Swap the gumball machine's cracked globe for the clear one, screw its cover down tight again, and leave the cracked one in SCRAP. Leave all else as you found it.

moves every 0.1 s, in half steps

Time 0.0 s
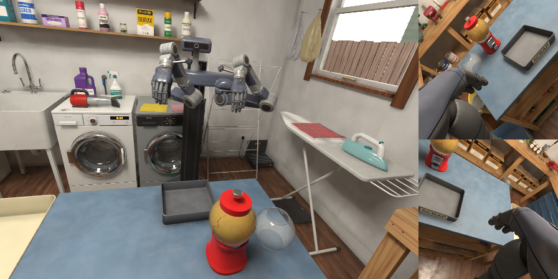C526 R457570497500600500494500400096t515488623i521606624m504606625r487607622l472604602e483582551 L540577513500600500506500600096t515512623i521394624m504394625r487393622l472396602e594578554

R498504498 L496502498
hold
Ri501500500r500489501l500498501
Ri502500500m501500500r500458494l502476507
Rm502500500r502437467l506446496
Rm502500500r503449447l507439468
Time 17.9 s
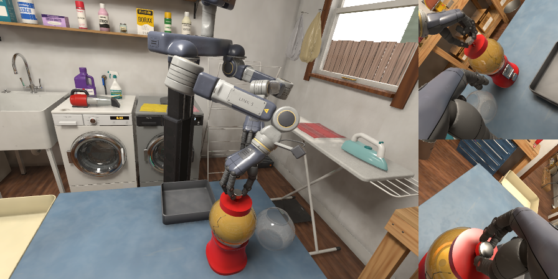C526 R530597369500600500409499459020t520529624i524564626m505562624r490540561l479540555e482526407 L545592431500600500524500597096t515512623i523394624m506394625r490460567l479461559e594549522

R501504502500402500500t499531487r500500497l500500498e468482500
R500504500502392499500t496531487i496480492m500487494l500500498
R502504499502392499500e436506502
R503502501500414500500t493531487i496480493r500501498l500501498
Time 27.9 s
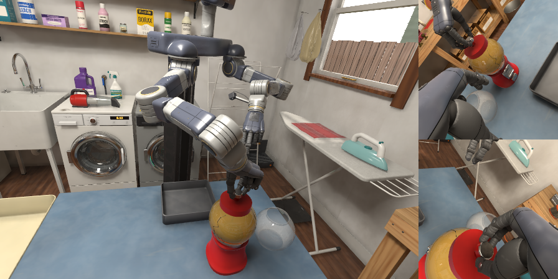C526 R531597368501600501574499567021t515528624i524563626m506564625r490542556l478542551e461549409 L545592431500600500524500597096t515512623i523394624m506394625r490460567l479461559e594550523

Rt499518495i498489497m500493498
R498500508500498500500t500508498i499496499m499497499
R498500508500496500500t501499500i500501500m499500500r500499501
R499500507498496501500t501498500i500502500m500501500
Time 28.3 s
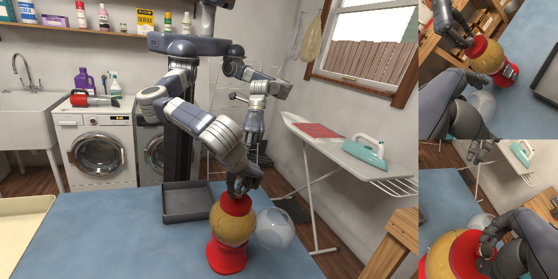C526 R531597368501600501573499568024t515526624i525565626m506565625r490542556l478542551e461549409 L545592431500600500524500597096t515512623i523394624m506394625r490460567l479461559e594550523

R498500508498496501500t501497500i500503500m500503500
R497500506500512500500t500496500i500504500m500504500
R499500505500536500500t500495500i499507500m500506500r500500503l500498503e504502500
R498502504500568500500t500497500i499505500r500499504
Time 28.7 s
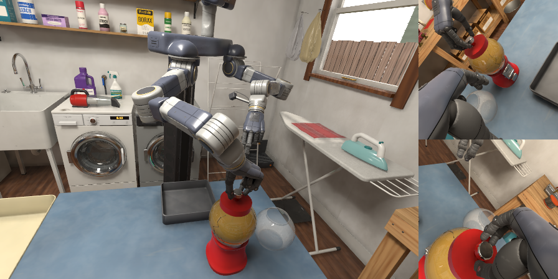C526 R531597368500600500584500554034t516522624i524571626m506570625r490542558l478541552e458549410 L546592431500600500523500597096t515512623i523394624m506394625r490460567l479461559e594550523

R496500505500594500500r500497504l501498506
R496500505500600500500t499500500r500499506l501500504e447512521
R499498505499596498500l501500502 Le498498497
R500498504499590498500l500500502
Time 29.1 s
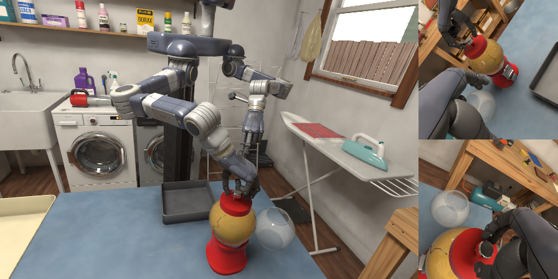C526 R530597368500600500599500483036t515521624i524572626m506572625r490540564l479540557e439552417 L545592431500600500524500597096t515512623i523394624m506394625r490460567l479461559e594549523

R500498504499582498500t500501500r500500502
R500500504499578498500l500500502
R500500504502578499500
R498500504502580499500l500500501
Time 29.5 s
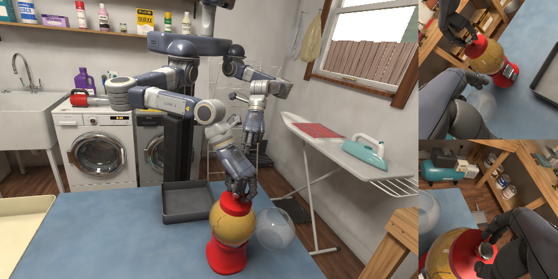C526 R531597368500600500572500430035t515522624i524572626m506572625r490540566l478540559e434546419 L545592431500600500524500597096t515512623i523394624m506394625r490460567l479461559e595549523

R498500504500580500500
R499500503500588500500
R500500504500598500500l501499501
R500500504500606500500e621506454
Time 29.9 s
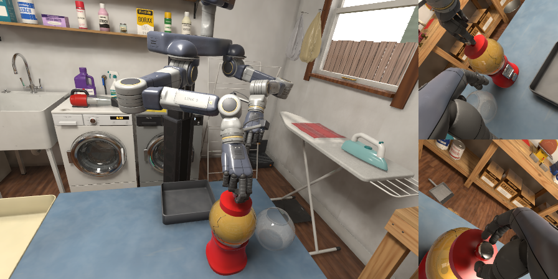C526 R531597368500600500510500401035t515522624i524572626m506572625r490540566l479539560e443545414 L545592431500600500524500597096t515512623i523394624m506394625r490460567l479461559e595549523

R499500503500608500500
R499500503501610502500e645508468
R497502506501610502500
R498502508501610502500e640506492
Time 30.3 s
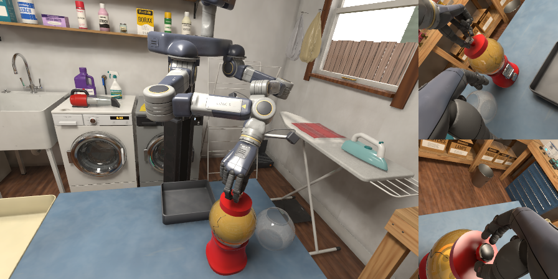C526 R531597368500600499434500425035t515522624i524572626m506572625r490540566l479539560e465547408 L545593431500600500524500597096t515512623i523394624m506394625r490460567l479461559e594549523

R497504511503610501500e634476497
R496502509503592501500e618462502
R495498507501566502500e592464508
R495498507500536500500e573480507
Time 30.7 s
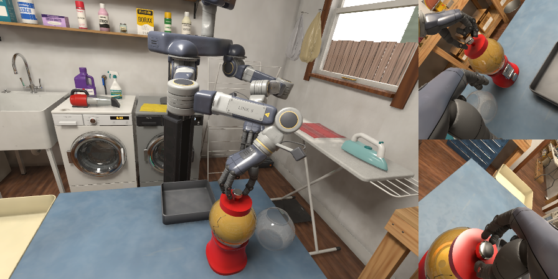C526 R531597368499600500404499474035t515522624i524572626m506572625r490540566l479539560e482541407 L546593431500600500524500597096t515512623i523394624m506394625r490460567l479461559e594549523

R497498506499514498500
hold
hold
hold
hold
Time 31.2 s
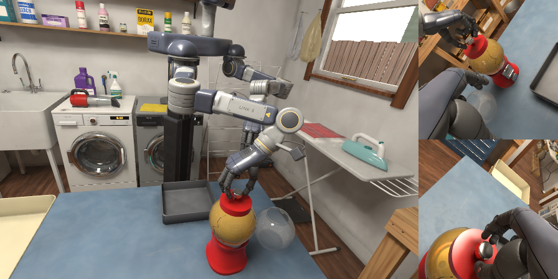C526 R531597368500600500402500480035t515522624i524572626m506572625r490540566l479539560e483540407 L545592431500600500524500597096t515512623i523394624m506394625r490460567l479461559e594549523

hold
R497500511
hold
R496500509
hold
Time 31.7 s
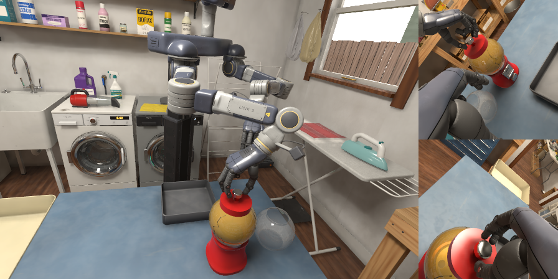C526 R530596369500600500402500480035t515522624i524572626m506572625r490540566l479539560e482540407 L545592431500600500524500597096t515512623i523394624m506394625r490460567l479461559e594549523

hold
R498500508500502500500t500502500i500495499m501498500
R498500508500504500500t500505500i500493499m501495500e548496507
R497500506500504500500i500494500m500495500e548488507
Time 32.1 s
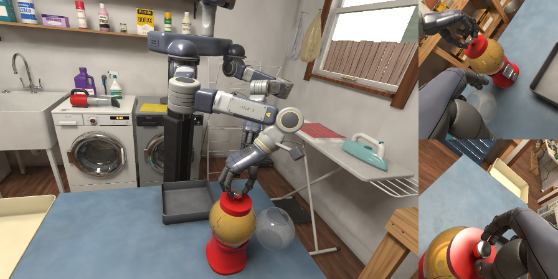C526 R530597369499600500402499481028t515525624i524567625m507569625r490540566l479539560e483539407 L545592431500600500524500597096t515512623i523394624m506394625r490460567l479461559e594548523

R499500505500504500500t500504500i500496500m500495500e551490508
R499500505502504499500t500504500i500501500m500495500
R499500505502504499500t500499500m500495500
R497500506500504500500m500495500
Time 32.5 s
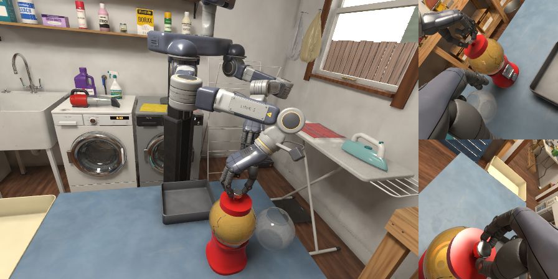C526 R530596369499600501401500485025t515526624i524568625m506564626r490540566l479539560e484537407 L545592431500600500524500597096t515512623i523394624m506394625r490460567l479461559e594548523

Rt501504499i500497499m500498499
R499500505500482500500t501510498i499495499m500496498r500501498l500500498e535486505
R499500505499454498500t501511498i499494499r500500497
R499498503499424498500t500512498i499494499m499495498l501500497e486480499
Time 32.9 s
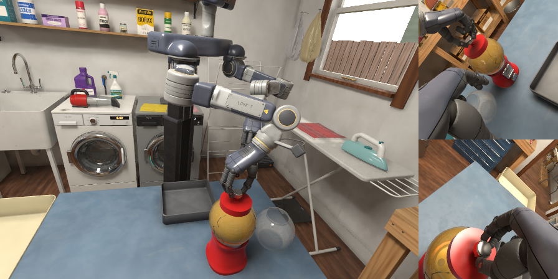C526 R530596369500600500408500462022t516528624i524567625m506563625r490540564l479539558e480534407 L545593431500600500524500597096t515512623i523394624m506394625r490460567l479461559e594549522

R499500503500402500500t500513497i499492498m499493497r500500497
R499500503500394500500t501515496i499491498m500492497r500500497l501501497e454480501
R500500504500392500500t501513496r500500497
R502500503499392498500r500500497l500500498
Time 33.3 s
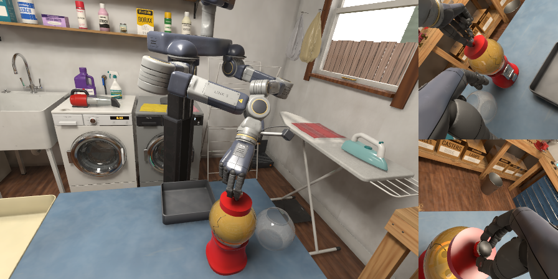C526 R530596369499600500464499407021t515529624i524567625m506563625r491540560l479540555e463528408 L545592431500600500524500597096t515512623i523394624m506394625r490460567l479461559e594549522

R503500505501392497500r500500497l500500498
R504500507502392499500t501515495i499491497l500500498e432510518
R504500507502396499500t501518494i499489497m499490496r499501498l500501498e450512517
R503500510501410497500t501519494i499488497e470514512
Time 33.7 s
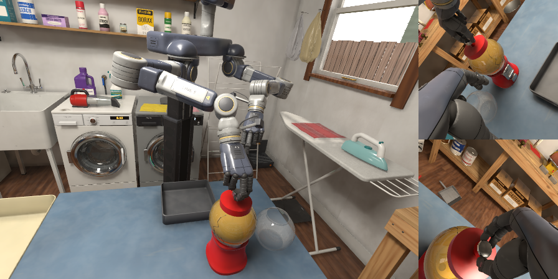C526 R530596368499600500541501409021t514530624i524566625m506563625r490540558l479540552e442527414 L545593431500600500524500597096t515512623i523394624m506394625r490460567l479461559e595549523

R503500510501422497500t502519494l500501499e489516504
R502500508501430497500m500489495r500501499l500501499
R502502508501432497500
R500502509502432499500
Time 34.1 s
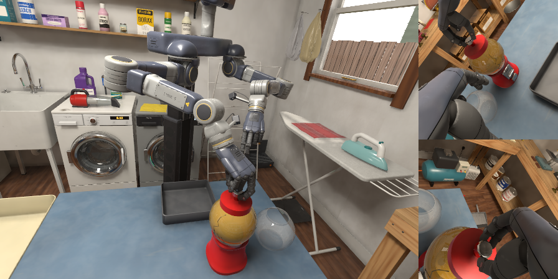C526 R530596368499600499582500443020t514529624i524566625m505563625r490541557l478541552e434531418 L545592431500600500523500597096t515512623i523394624m506394625r490460567l479461559e595549523

R500500509502432499500m500490496r500502499
R503500510503426498500e550592479
R503500510504418500500e578602472
R501502513504408500500e601568463
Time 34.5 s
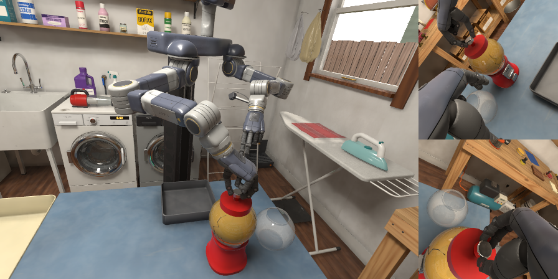C526 R530596368500600499600500498020t514529624i525566625m505563625r490543556l478541551e438548417 L545592431500600500523500597096t515512623i523394624m506394625r490460567l479461559e595549523

R499502514503398501500e621522454
R500502516503398501500e635488451
R498500517504416500500
R496500518504440500500t505520493i497489496
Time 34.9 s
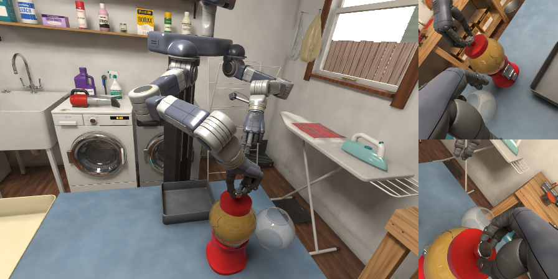C526 R531596368501600499580500560020t513529624i524565625m505562625r490543556l478541551e455549410 L546593431500600500523500597096t515512623i523394624m506394625r490460567l479461559e595549523

R496500516503470501500
R497500515503490501500
hold
Rt504521494i499490497m501492497
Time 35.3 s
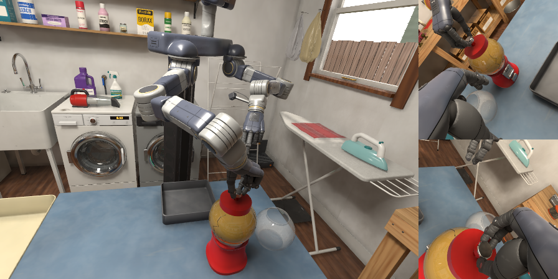C526 R531596368501600499574500567020t514528624i523565625m505562625r490543556l478541551e460548409 L545592431500600500524500597096t515512623i523394624m506394625r490460567l479461559e595549523

hold
Rt503515496i499493498m500494498
R496500514504498502500t501504499i499498499m499498499
R495500515504496502500t500499500i500501500m499501500
R495502515503496501500t500498500i500502500m500502500
